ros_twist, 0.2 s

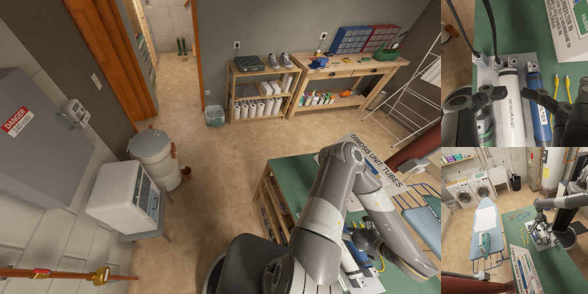R 401 -328 135, 50 20 -84, 36 -93 -1, 24, tips 0 -25 158, 30 125 157, 0 22 160, -30 124 157. Base. Camera 13 182 999, 61 21 -76, 33 -95 0

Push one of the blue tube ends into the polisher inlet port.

twist: {linear: {x: -0.037, y: -0.033, z: 0.028}, angular: {x: -0.09, y: 0.16, z: -0.26}}
gripper: {position: 0.025}
thumb: {thumb_x: 0.000, thumb_y: 0.000, thumb_z: 0.000}
index: {index_x: 0.000, index_y: 0.000, index_z: 0.000}
middle: {middle_x: 0.000, middle_y: 0.000, middle_z: 0.000}
ring: {ring_x: 0.000, ring_y: 0.000, ring_z: 0.000}
cmd_vel: {linear: {x: 0.000, y: 0.000}, angular: {z: 0.00}}
